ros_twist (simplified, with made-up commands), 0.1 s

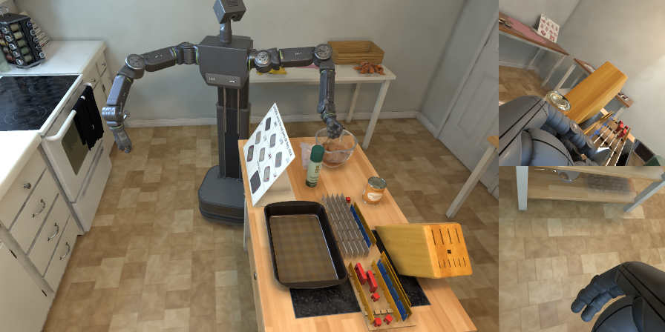R 571 -393 950, -27 -44 -85, 43 74 -52, 30, tips 13 18 105, 20 60 105, 5 61 105, -8 34 55, -18 33 50. L 447 595 1100, 91 -35 -21, -35 -94 5, 0, tips 13 -33 104, 20 -42 105, 4 -41 103, -9 -36 47, -18 -36 43. Base. Camera 1678 447 1894, -75 -14 -64, -20 98 3

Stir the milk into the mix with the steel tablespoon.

right_twist: {linear: {x: -0.001, y: -0.003, z: -0.001}, angular: {x: 0.00, y: 0.00, z: 0.00}}
right_gripper: {position: 0.030}
right_thumb: {thumb_x: 0.000, thumb_y: 0.000, thumb_z: 0.000}
right_index: {index_x: 0.000, index_y: 0.000, index_z: 0.000}
right_middle: {middle_x: 0.000, middle_y: 0.000, middle_z: 0.000}
right_ring: {ring_x: 0.000, ring_y: 0.000, ring_z: 0.000}
right_little: {little_x: 0.000, little_y: 0.000, little_z: 0.000}
left_twist: {linear: {x: -0.042, y: 0.156, z: 0.007}, angular: {x: 0.03, y: -0.03, z: 0.00}}
left_gripper: {position: 0.000}
left_thumb: {thumb_x: 0.000, thumb_y: 0.000, thumb_z: 0.000}
left_index: {index_x: 0.000, index_y: 0.000, index_z: 0.000}
left_middle: {middle_x: 0.000, middle_y: 0.000, middle_z: 0.000}
left_ring: {ring_x: 0.000, ring_y: 0.000, ring_z: 0.000}
left_little: {little_x: 0.000, little_y: 0.000, little_z: 0.000}
cmd_vel: {linear: {x: 0.000, y: 0.000}, angular: {z: 0.00}}
